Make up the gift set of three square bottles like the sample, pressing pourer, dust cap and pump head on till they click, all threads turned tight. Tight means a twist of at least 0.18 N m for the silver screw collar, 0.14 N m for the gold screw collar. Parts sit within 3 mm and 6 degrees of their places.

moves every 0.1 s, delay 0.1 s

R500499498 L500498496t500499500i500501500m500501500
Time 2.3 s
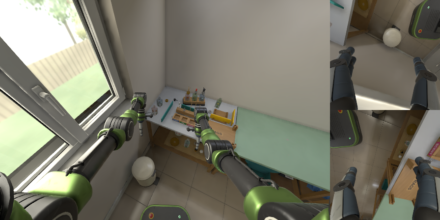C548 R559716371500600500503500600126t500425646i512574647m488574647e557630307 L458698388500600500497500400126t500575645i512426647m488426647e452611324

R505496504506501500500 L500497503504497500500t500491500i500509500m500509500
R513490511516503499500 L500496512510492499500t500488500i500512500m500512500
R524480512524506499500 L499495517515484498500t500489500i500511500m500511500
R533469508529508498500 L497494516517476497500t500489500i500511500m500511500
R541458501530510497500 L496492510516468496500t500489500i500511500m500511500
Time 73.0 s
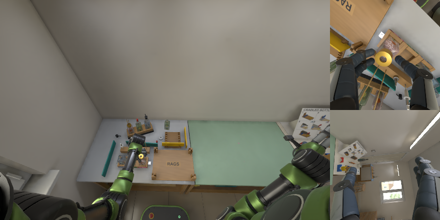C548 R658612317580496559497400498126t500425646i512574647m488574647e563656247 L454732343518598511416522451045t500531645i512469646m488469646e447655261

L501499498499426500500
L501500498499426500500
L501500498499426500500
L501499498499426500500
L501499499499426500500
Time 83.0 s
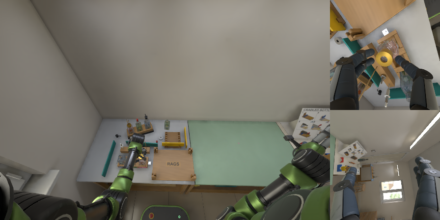C548 R658612317580496559497400498126t500425646i512574647m488574647e563656247 L455732343511598518449521417046t500532645i512469647m488469647e447655263

L501499498499426500500
L501500498499426500500
L501500499500426500500
L501500499500426499500
L502499499500426499500
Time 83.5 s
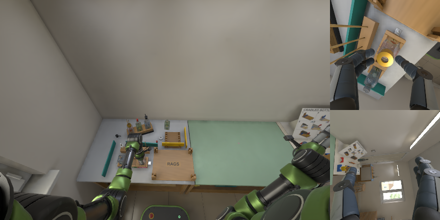C548 R658612317580496559497400498126t500425646i512574647m488574647e563656247 L455732343490598519542521412046t500532645i512469647m488469647e447655264

L501499500500426499500
L501499500500426499500
L501499501500426500500
L501499501500426499500
L500499501500426499500
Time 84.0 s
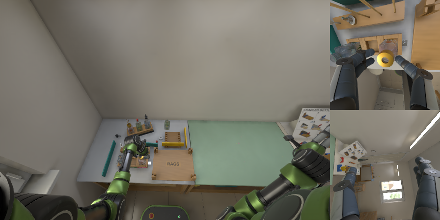C548 R658612317580496559497400498126t500425646i512574647m488574647e563656247 L455732343478598503597522487046t500532645i512469647m488469647e446655260

L500499501501426499500
L499499501501426500500
L499500500501427500500
L499499501501433500500
L499499501501441499500
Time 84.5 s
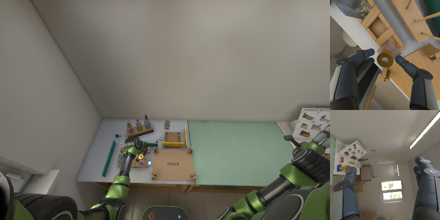C548 R658612317580496559497400498126t500425646i512574647m488574647e563656247 L455732343484597485571522567046t500532645i512469647m488469647e446656255

L499499501501456499500
L500500500501473500500
L500500500501487500500
hold
hold
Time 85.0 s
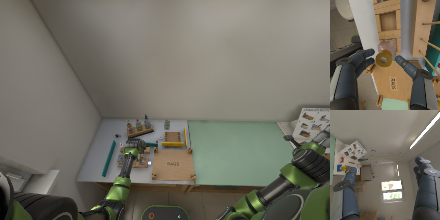C548 R658612317580496559497400498126t500425646i512574647m488574647e563656247 L455732344495598479524521595046t500532645i512469647m488469647e446656254

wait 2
Lt500495500i500505500m500505500
hold
Lt500495500i500505500m500506500
Lt500495500i500505500m500506500
Lt500495500i500505500m500506500
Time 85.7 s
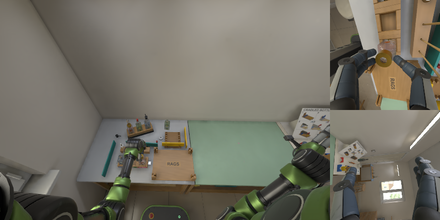C548 R658612317580496559497400498126t500425646i512574647m488574647e563656247 L455732344495598480523521595037t500527645i512473647m488473647e446656254

Lt500495500i500505500m500502500
Lt500501500i500505500m500500499
Lt500497499i500502499m500504499
Lt500490497i500506498m500510498
Lt500486495i500508497m500512497
L500499499500508500500t500487496i500509497
L500499498500522500500
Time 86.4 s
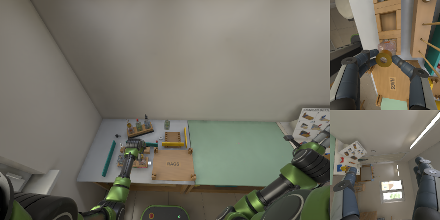C548 R658612317580496559497400498126t500425646i512574647m488574647e563656247 L455732344495598480523521595029t500523645i512478646m488477647e446656254

L501499498500540500500
L501499497500556500500
L501499497500566500500
L501500497500572500500
L501500498500574499500
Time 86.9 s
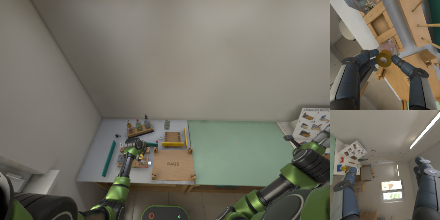C548 R658612317580496559497400498126t500425646i512574647m488574647e563656247 L455732343485598484566522572028t500523645i512478646m488477647e446656255

L501500498500575499500t500487496i500510497m500512496
L500500497500575499500t500485495i500511497m500514496
L500500497500575500500t500483494i500513496m500515495
L499500497500575500500
L499500497499575500500
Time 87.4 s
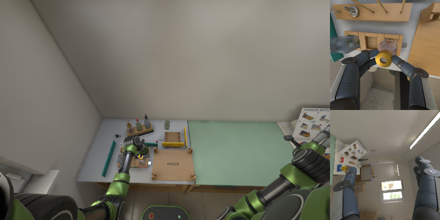C548 R658612317580496559497400498126t500425646i512574647m488574647e563656247 L455732343479598504596522484027t500522645i512479646m488477647e446656259

L498500497499574500500
L498499497499574500500
L497499498499574500500
L497499499499575500500
L497499499499575500500
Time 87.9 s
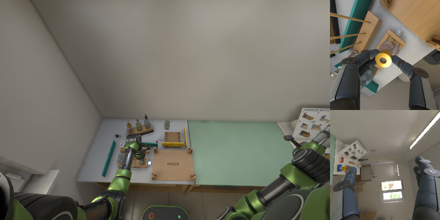C548 R658612317580496559497400498126t500425646i512574647m488574647e563656247 L455732342492598520538522410027t500522645i512479646m488477647e446655263

L497500499500575500500
L498500499500574501500
L498500499500574501500
L498500500500575501500
L498500501500575501500
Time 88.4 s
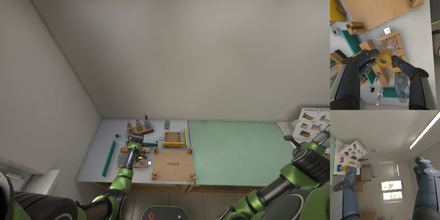C548 R658612317580496559497400498126t500425646i512574647m488574647e563656247 L454733343510598519454522414027t500522645i512479646m488477647e447655263

L498499501500575501500
L498499501500575501500
L499499501500575501500
L499499501500575501500
L500499501500574501500
